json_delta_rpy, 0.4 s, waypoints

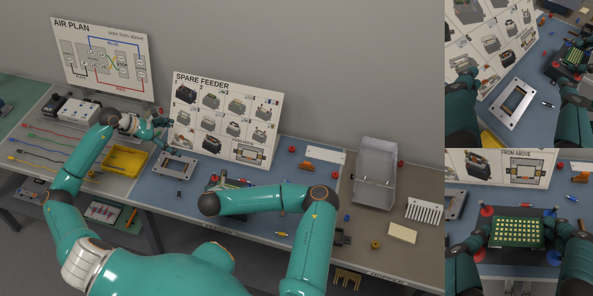R 464 54 955, 71 2 -71, 11 -99 7, 87, tips 0 -55 146, 12 48 147, -12 50 147. L 548 287 1043, 44 -62 -65, -81 -59 0, 126, tips 0 75 145, 12 -74 147, -12 -74 147. Base. Camera -217 -205 2054, 59 24 -77, 34 -94 -3

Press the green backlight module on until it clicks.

{"right": {"position": {"x": -0.8, "y": 0.3, "z": 1.8}, "grip": 0.51, "thumb": {"thumb_x": 0.0, "thumb_y": 15.4, "thumb_z": -0.2}, "index": {"index_x": 0.0, "index_y": -12.2, "index_z": 0.0}, "middle": {"middle_x": 0.0, "middle_y": -13.3, "middle_z": -0.1}}, "left": {"position": {"x": 0.0, "y": 0.0, "z": -0.2}}, "base": {"forward": 0.2, "left": 0.1, "turn_left": 0.0}}
